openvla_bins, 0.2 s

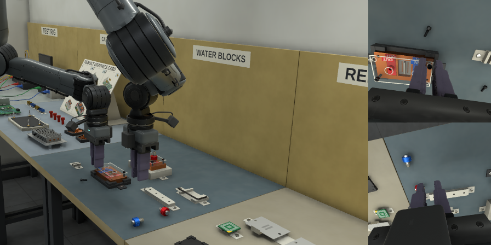R -113 131 1057, -4 97 24, -60 -22 77, 18. L -274 125 1310, -4 97 24, -56 -22 80, 16. Base. Camera 505, 3 -97 -25

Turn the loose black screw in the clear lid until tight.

128 128 128 128 128 128 50 128 128 128 130 66 112 0 128 128 128
